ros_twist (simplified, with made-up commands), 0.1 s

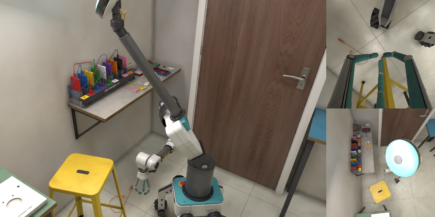R 340 -113 274, 0 0 -100, 19 98 0, 18, tips 0 -15 200, 13 8 200, -13 8 199. Base. Camera 390 1198 1737, -10 -85 -52, -99 10 4

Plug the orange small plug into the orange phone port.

twist: {linear: {x: 0.094, y: -0.152, z: -0.101}, angular: {x: 0.00, y: 0.00, z: 0.14}}
gripper: {position: 0.010}
thumb: {thumb_x: 0.000, thumb_y: 0.032, thumb_z: -0.015}
index: {index_x: -0.041, index_y: -0.023, index_z: -0.015}
middle: {middle_x: 0.041, middle_y: -0.027, middle_z: -0.020}
cmd_vel: {linear: {x: 0.000, y: 0.000}, angular: {z: 0.00}}
